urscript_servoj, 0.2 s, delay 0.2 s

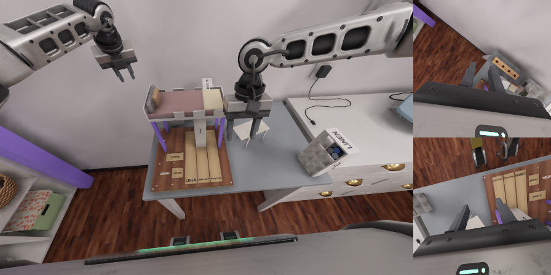R joints 108 36 -114 110 -67 78 -114, 358 -132 211, -24 0 -97, 0 100 0, 60. L joints 89 29 -82 58 -111 84 54, 645 255 255, 31 14 -94, 41 -91 0, 29. Torso joints 454. Base. Head -5 53. Camera 114 -6 538, 60 -5 -80, -9 -100 0
servoj([1.8831, 0.6303, -1.9965, 1.9181, -1.1771, 1.3608, -1.9928]) # right
rq_move(117) # right
servoj([1.5515, 0.5017, -1.4354, 1.0150, -1.9315, 1.4601, 0.9380]) # left
rq_move(187) # left
set_torso([0.454])
set_base([0.000, 0.000, 0.0000])
set_head([-0.0881, 0.9262])

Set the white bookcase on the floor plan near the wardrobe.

servoj([1.8693, 0.6351, -1.9785, 1.8532, -1.0791, 1.4474, -2.0624]) # right
servoj([1.5505, 0.5040, -1.4354, 1.0191, -1.9329, 1.4580, 0.9402]) # left
set_base([0.000, 0.000, -0.0004])
set_head([-0.0864, 0.9254])
